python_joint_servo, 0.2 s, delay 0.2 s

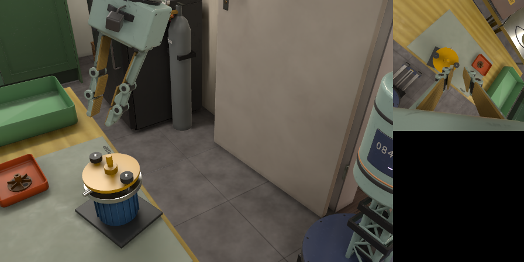R joints 18 32 104 0 23 126, 853 -259 279, 35 -11 -93, 54 -79 30, 32. Torso joints 162. Camera 1039 391 671, -44 -70 -57, -84 54 0
arm.servo_j([0.305, 0.554, 1.817, 0.004, 0.395, 2.198])
arm.gripper.move(0.032)
torso.move(0.162)

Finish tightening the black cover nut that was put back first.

arm.servo_j([0.307, 0.540, 1.835, 0.012, 0.376, 2.190])
